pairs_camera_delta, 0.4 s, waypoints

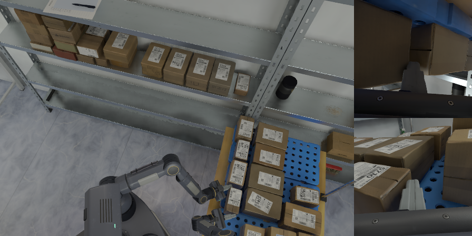R 331 573 1654, 96 -10 27, 22 87 -44, 0. L 324 421 1735, 86 -14 49, -38 -81 44, 0. Base. Camera 2583, 2 -48 -87

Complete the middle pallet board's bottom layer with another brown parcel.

R: position x=-1 y=+3 z=-4 rotation rx=+0.1 ry=-1.1 rz=-0.9 grip=+1 | L: position x=-18 y=-15 z=-3 rotation rx=-0.3 ry=+0.2 rz=+1.2 grip=+1 | base forward=+0 left=+0 turn_left=+0.0
